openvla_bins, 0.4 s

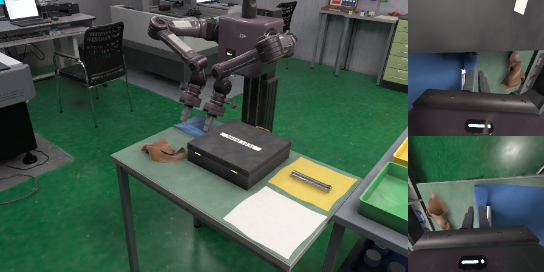R -98 -84 1688, -34 93 10, 58 12 80, 11. L 15 -33 1595, -34 93 10, -58 -12 -80, 10. Base. Camera 797, 1 -88 -48

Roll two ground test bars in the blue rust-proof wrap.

126 133 124 171 148 93 25 123 131 127 171 147 94 23 128 128 128
